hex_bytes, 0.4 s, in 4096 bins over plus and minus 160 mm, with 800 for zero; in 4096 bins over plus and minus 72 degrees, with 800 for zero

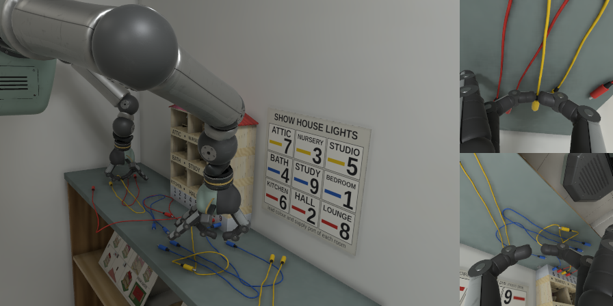R -6 410 835, 4 97 26, -98 0 18, 12, tips 0 -16 129, 23 101 130, 0 14 131, -23 101 131. L -401 518 1526, -13 96 26, -83 3 -56, 1, tips 0 11 129, 23 -94 136, 0 -8 130, -23 -91 139. Base. Camera 542, 1 25 97, 100 -4 0

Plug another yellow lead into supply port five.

8037FA802800800800E7580080080080080080080080080080080080098787960388E6B18EAFFF8008008008008008008008008008007DC7E2800800800
